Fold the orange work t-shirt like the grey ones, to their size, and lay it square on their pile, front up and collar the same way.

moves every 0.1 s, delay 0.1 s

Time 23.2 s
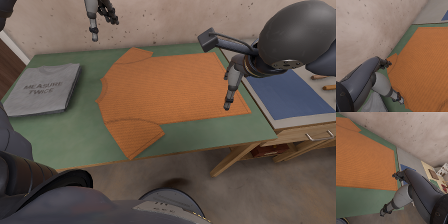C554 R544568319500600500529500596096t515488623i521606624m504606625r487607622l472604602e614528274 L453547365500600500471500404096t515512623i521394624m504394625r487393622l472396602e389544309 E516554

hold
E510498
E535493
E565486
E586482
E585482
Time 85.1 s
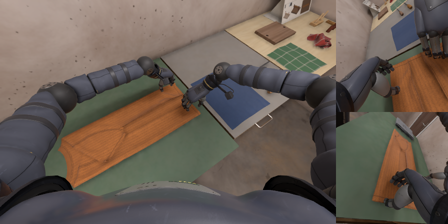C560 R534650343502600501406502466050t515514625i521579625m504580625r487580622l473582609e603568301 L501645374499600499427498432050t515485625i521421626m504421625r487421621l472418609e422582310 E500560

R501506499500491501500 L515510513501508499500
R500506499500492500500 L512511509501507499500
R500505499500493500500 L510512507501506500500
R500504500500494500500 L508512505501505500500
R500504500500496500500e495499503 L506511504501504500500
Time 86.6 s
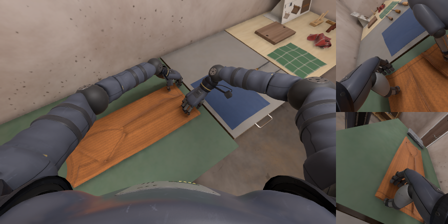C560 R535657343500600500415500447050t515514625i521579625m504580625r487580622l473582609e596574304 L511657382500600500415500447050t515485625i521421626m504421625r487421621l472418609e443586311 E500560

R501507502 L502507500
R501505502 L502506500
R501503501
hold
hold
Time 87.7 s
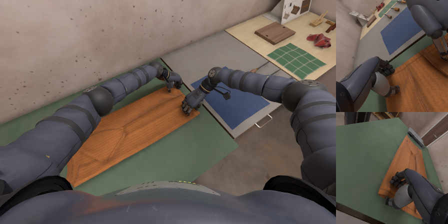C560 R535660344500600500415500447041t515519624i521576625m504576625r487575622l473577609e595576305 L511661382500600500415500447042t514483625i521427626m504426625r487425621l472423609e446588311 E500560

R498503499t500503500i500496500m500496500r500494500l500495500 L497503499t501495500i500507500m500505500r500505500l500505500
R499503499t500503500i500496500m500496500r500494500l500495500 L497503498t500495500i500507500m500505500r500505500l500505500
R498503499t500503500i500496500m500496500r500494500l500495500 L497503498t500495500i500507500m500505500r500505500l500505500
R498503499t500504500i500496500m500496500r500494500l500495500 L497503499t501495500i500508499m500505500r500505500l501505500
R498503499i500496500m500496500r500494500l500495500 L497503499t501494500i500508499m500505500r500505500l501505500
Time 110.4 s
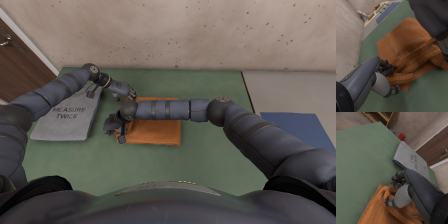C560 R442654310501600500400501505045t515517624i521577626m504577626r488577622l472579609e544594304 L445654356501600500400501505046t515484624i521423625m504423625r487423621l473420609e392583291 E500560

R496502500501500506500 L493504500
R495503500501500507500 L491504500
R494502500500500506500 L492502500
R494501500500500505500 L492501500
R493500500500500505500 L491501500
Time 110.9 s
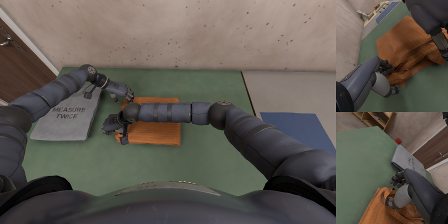C560 R439655311491600501401491505045t515517624i521577626m504577626r488577622l472579609e545597302 L441656356501600500400501505046t515484624i521423625m504423625r487423621l473420609e392584291 E500560

R493500500500501505500 L491501500
R493500500500501505500 L491500500
R493500500500500505500 L491500501
R493500500501500505500 L492501501
R492500501501500505500 L492501500
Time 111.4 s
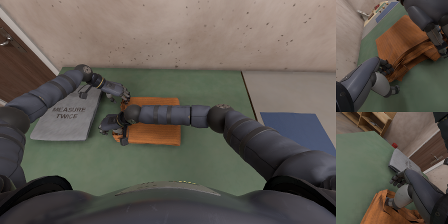C560 R434655311481598501402481506045t515517624i521577626m504577626r488577622l472579609e545599300 L436656356501600500400501505046t515484624i521423625m504423625r487422621l473420609e391583290 E500560

R492500501500500505500 L491500500
R492499501500500505500 L491500500
R492499500500500505500 L491500500
R492499500500500504500 L491500500
R492499501500500504500 L491500500
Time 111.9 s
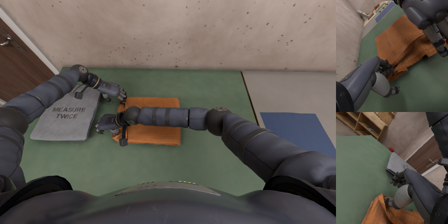C560 R429655311472596501404472506045t515517624i521577626m504577626r488577622l472579609e543600298 L431656356501600500400501505046t515484624i521423625m504423625r487422621l473420609e391583289 E500560

R491499501501500505500 L490500500
R491499501501500505500 L490500501
R491498500500500505500 L491500501e498495501
R491497501500500505500 L491498501
R490490501500500504500 L490491500
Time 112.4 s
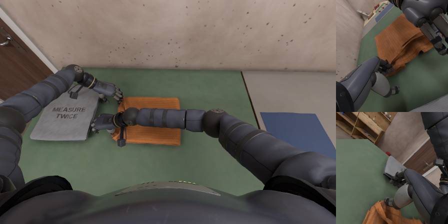C560 R424654312464593502407464505045t515517624i521577626m504577626r488577622l472579609e541601297 L426656357501600500400501505046t515484624i521423625m504423625r487422621l473420609e390582289 E500560

R490483502500500503500 L490484500
R494481501500502501500 L494482500501500502500
R499482500500504498500 L499482500500500503500
R504483499499505495500 L503482501500500503500
R506483499499506495500 L504483502500500503500
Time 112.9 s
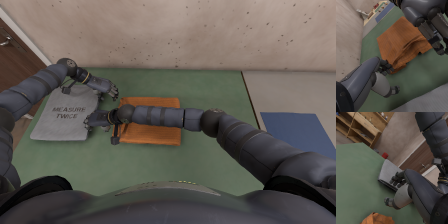C560 R421645312463593503408463509045t515517624i521577626m504577626r488577622l472579609e539601297 L423648357498600500400498505046t515484624i521423625m504423625r487422621l473420609e386578288 E500560

R509484498500506495500e506497504 L506484502500500503500
R512486497500506495500e509492509 L508484502500500502500
R517487497499506495500e512495507 L511485502500500502500
R520489496499505495500e514496506 L512486503500500503500
R513493497500503497500e509496505 L509491502
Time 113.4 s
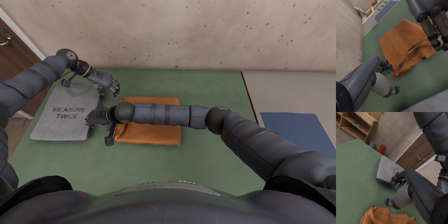C560 R428638311473596506406472520045t515517624i521577626m504577626r488577622l472579609e543600299 L427639358493600501400493505046t515484624i521423625m504423625r487422621l473420609e385574289 E500560

R504498499500501499500
hold
L499500500
R501500499
R507498498499502499500 L505499498
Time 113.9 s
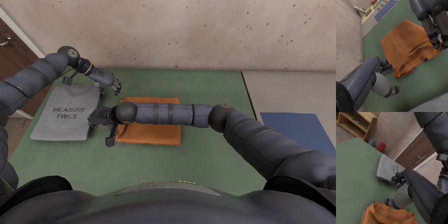C560 R431637311475597506406474522045t515517624i521577626m504577626r488577622l472579609e546599300 L428638358492600500400492505046t515484624i521423625m504423625r487422621l473420609e386573290 E500560

R513497497499505498500 L510500495
R518495496499507498500 L513500492
R521495496499508498500 L514500491500500501500
R524495495498509497500 L515501489
R526495495498510496500 L517502488
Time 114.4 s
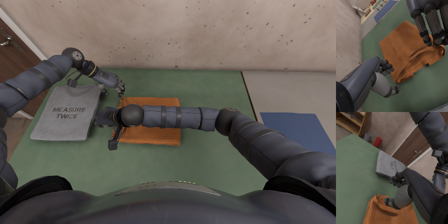C560 R439635309479597507408478533045t515517624i521577626m504577626r488577622l472579609e551602299 L434638355491600501401491505046t515484624i521423625m504423625r487422621l473420609e385574289 E500560

R529494495498511496500 L518502487
R531494495498512496500 L517502486500500501500
R532495494498513495500e516504496 L516502484
R533495494497514495500 L516503482
R535496495497514495500 L514505478e494499493
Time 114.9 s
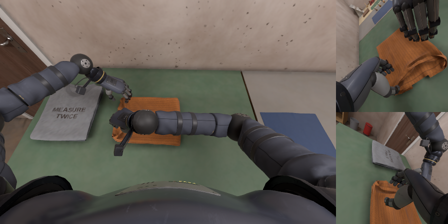C560 R456632306488599506417486554045t515517624i521577626m504577626r488577622l472579609e560605295 L443639347489599501401489505046t515484624i521423625m504423625r487422621l473420609e383575286 E500560

R536497496497514494500 L512507475
R536498495497515494500 L511509473
R536498496497516495500 L509511472
R536500496496517496500 L506512474
R536500497495518497500e517504491 L504512478
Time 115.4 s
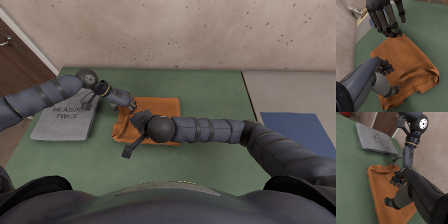C560 R477630303497600502436496577045t515517624i521577626m504577626r488577622l472579609e570608291 L449644333489599501401489505046t515484624i521423625m504423625r487422621l473420609e379575281 E500560

R535501498495518498500 L502513483
R535501499495518498500 L500513488
R534502499495517497500 L499514492
R532502499495517497500 L499515494
R530502499496516498500 L499514496
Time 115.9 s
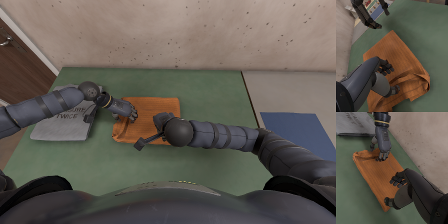C560 R496631301500600493465506594045t515517624i521577626m504577626r488577622l472579609e579611284 L449652325490599501401490505046t515484624i521423625m504423625r487422621l473420609e377577276 E500560

R528502500496515498500e514500491 L498511498
R527502500496514498500e513499492 L494506499
R524502500497513498500e512501491 L490502500
R521503500497512499500e510501492 L488501501
R519503500497511499500 L488500501
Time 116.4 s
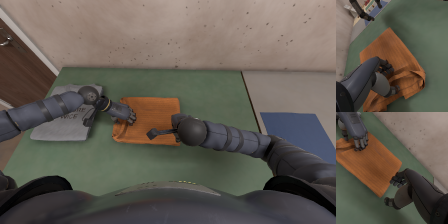C560 R511632301500599486492514599045t515517624i521577626m504577626r488577622l472579609e587612278 L446656324490599501401490505046t515484624i521423625m504423625r487422621l473420609e377578275 E500560

R516502500498509499500 L488500500
R513502501498507499500 L488500500
R507502501498506499500 L488501500
R502501500499505500500 L488501501
R500501500500505500500 L488501501
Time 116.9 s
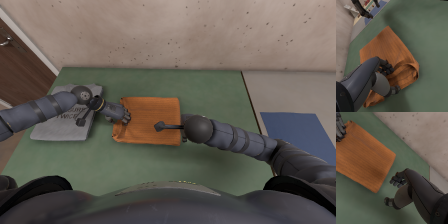C560 R517633301498598482508518598045t515517624i521577626m504577626r488577622l472579609e590612275 L439656325490599501401490505046t515484624i521423625m504423625r487422621l473420609e375576272 E500560

R500501500499506500500e499499503 L488500500
R501501500499507501500e503490513 L489500500
R502502500499508501500e507482522 L489500501
R502502501498509500500e506482522 L488500501
R502502501498509500500e504483519 L488500501
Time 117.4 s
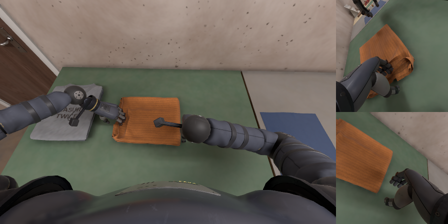C560 R518634301495598481520520596045t515517624i521577626m504577626r488577622l472579609e591609279 L433656325490599501401490505046t515484624i521423625m504423625r487422621l473420609e373575270 E500560

R502502500498510501500e503484517 L488501500
R502502499498511501500e502486516 L488501500
R502502500498511501500e500487514 L488500500
R502502500498511501500e500489512 L489500500
R501502500498511501500e499490510 L489501501
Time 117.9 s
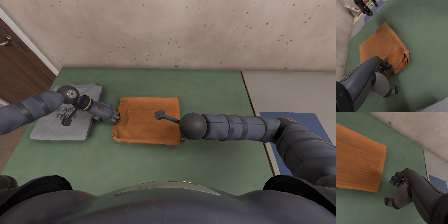C560 R519635301489597479539523589045t515517624i521577626m504577626r488577622l472579609e593600289 L426656325490599501401490505046t515484624i521423625m504423625r487422621l473420609e372574268 E500560

R501502500498511501500e499491509 L488499501
R501503500498510501500e499493507 L488490502500500501500
R502503500498510501500e499494506 L490482504500500502500
R502502500498510501500e499495505 L496479505500499503500
R502501500498510500500e499496504 L502480505500498503500
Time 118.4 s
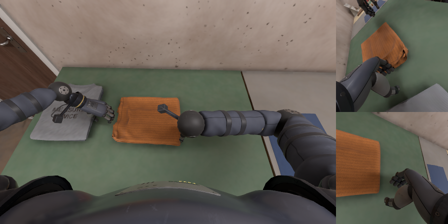C560 R519636301483596479556527578045t515517624i521577626m504577626r488577622l472579609e593596293 L421651327488599501401488505046t515484624i521423625m504423625r487422621l473420609e370571266 E500560

R502502500498509500500e499497503 L506482507500497503500
R501502500499508501500e500498502 L509483511500497503500
R501502500499507501500 L512484514500497503500
R502501500499507500500e500498501 L516485516500497503500
R501501500499506500500 L521487517500497503500
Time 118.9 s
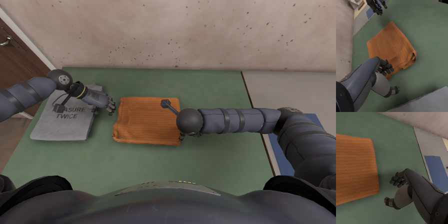C560 R520637301479595479567530568045t515517624i521577626m504577626r488577622l472579609e592595294 L425642333482598500402482500046t515484624i521423625m504423625r487422621l473420609e371569270 E500560

R501501500499504500500 L523489518500498502500
L515493511500499501500
R500500500500501500500 L505497504
hold
hold
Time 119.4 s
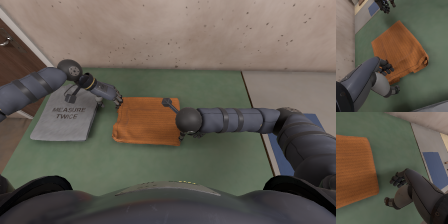C560 R520638301477595479571531563045t515517624i521577626m504577626r488577622l472579609e592595294 L432638338479598499402479497046t515484624i521423625m504423625r487422621l473420609e375570277 E500560

hold
hold
R501500500
R501500500
hold
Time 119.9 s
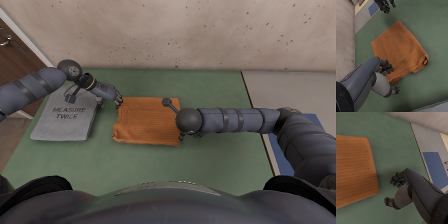C560 R520638301477595479571531563045t515517624i521577626m504577626r488577622l472579609e592595294 L432638338480598499402480497046t515484624i521423625m504423625r487422621l473420609e375570277 E500560

hold
R500500501
R499500501500499500500 B500500499
L502500501 B500500496
R499500500 L503500501 B500500494
R499500500 L504500502500501500500 B500500492
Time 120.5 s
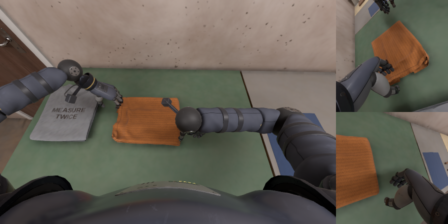C560 R520638301478595479571531564045t515517624i521577626m504577626r488577622l472579609e592595295 L433638338480598500402480497046t515484624i521423625m504423625r487422621l473420609e375570277 E500560

R498500501500499501500 L504500502 B500500491
R496500501e497497504 L504500502500501500500 B500500489
R495500501500498500500 L504500502e501497504 B500500488
R494500501 L503500502500501500500 B500500486
R493500501500498500500 L503499502 B500500484
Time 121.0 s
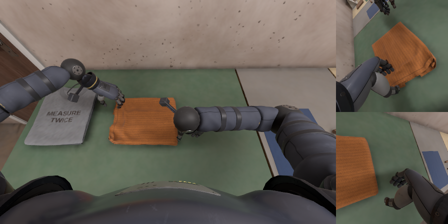C560 R518638302478595479569531566045t515517624i521577626m504577626r488577622l472579609e590594296 L435638340480598500402480499046t515484624i521423625m504423625r487422621l473420609e376570279 E500560

R493500501500497500500 L503499501 B500500483
R492500501500497500500 L503499501500501500500 B500500482
R491499502500497500500 L502500501 B500500481
R490499502500496500500 L502500501 B500500480
R489500501500496500500 L502500501 B500500479
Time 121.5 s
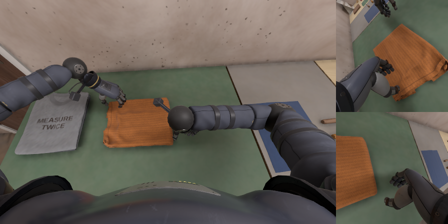C560 R513638302479595477565531569045t515517624i521577626m504577626r488577622l472579609e586594298 L436638340480598500402480500046t515484624i521423625m504423625r487422621l473420609e377570280 E500560

R488500501500496500500 L503500501 B500500478
R488500501500496500500 L502500501500501500500 B500500477
R488500501500496500500 L501499501 B500500477
R488500501500496500500 L501499501 B500500477
R487500501500495500500 L501500500 B500500476
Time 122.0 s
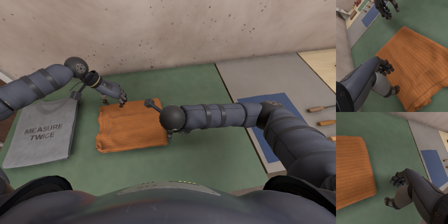C560 R507638303481595476560531574045t515517624i521577626m504577626r488577622l472579609e580595301 L437638341480598500402480501046t515484624i521423625m504423625r487422621l473420609e377571280 E500560

R486500500500495500500 L501500500 B500500476
R486500500500495501500 B500500476
R486500500500495501500 B500500477
R487500500501496500500e488496506 B500500477
R487500500501496500500 B500500477
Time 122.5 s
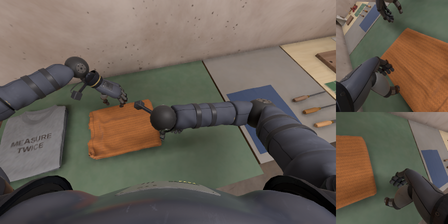C560 R499638303483595474552531579045t515517624i521577626m504577626r488577622l472579609e573595303 L437638341480598500402480501046t515484624i521423625m504423625r487422621l473420609e378571281 E500560

R487499499500495500500 L499500500 B500500477
R487500499500495500500 L499500499 B500500478
R487500499500496500500 L499500499 B500500480
R487500499500496500500 L498500499 B500500481
R488499498500496500500 L498500499500499500500 B500500482
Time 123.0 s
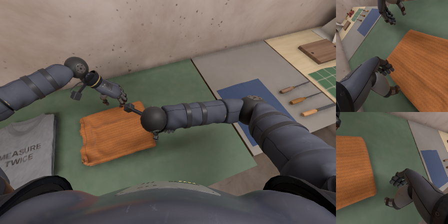C560 R492638303485595473546531584045t515517624i521577626m504577626r488577622l472579609e566593305 L437638341480598500402480501046t515484624i521423625m504423625r487422621l473420609e378571281 E500560

R489499498500496500500 L498500499 B500500482
R490500499500496500500 L498500498 B500500484
R491500499500497500500 L498500498 B500500485
R491500498500497500500 L498500498500499500500 B500500487
R492500498500497500500 L498500498 B500500489
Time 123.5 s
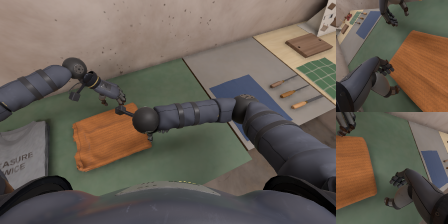C560 R486638302488595472539531587045t515517624i521577626m504577626r488577622l472579609e561593306 L435638340480598500402480500046t515484624i521423625m504423625r487422621l473420609e377570280 E500560

R492500498500497501500 L497500498 B500500491
R493500498 L497499498 B500500492
R495500498500498500500 L497499498500499500500 B500500493
R496500499 L497500498 B500500495
R496500500500499500500 L497501498500499500500
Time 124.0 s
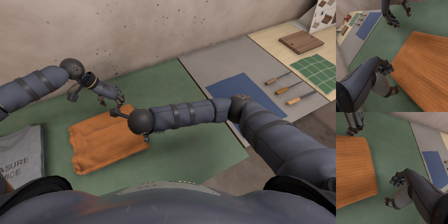C560 R482638301489595471535531588045t515517624i521577626m504577626r488577622l472579609e558593306 L434638339480598500402480498046t515484624i521423625m504423625r487422621l473420609e376570279 E500560

R497500499500499500500 L496500498
R498500499 L496500498500499500500
R498500499500499500500
L499500499
hold
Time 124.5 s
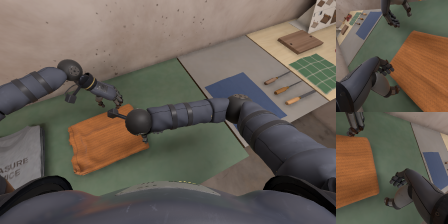C560 R481638301489595471534531589045t515517624i521577626m504577626r488577622l472579609e557593306 L432638338480598499402480497046t515484624i521423625m504423625r487422621l473420609e375570278 E500560

hold
R499500500500502500500t500502500i500498500m500498500r500498500l500498500e499498501 L503500502500499501500t500498500i500501500m500501500r500502500l500501500
R498501499500505501500t500504500r500495500l500495500e497497502 L507500504t500495500i500504500m500504500r500505500l500504500
R497502499500507501500t501514498i500493499m500496499r500496500e496497502 L510501506499498502500m500504500
R497503499500508501500t500503500i500498500m500498500e496497502 L511502507498497502500i500501500m500501500l500503500
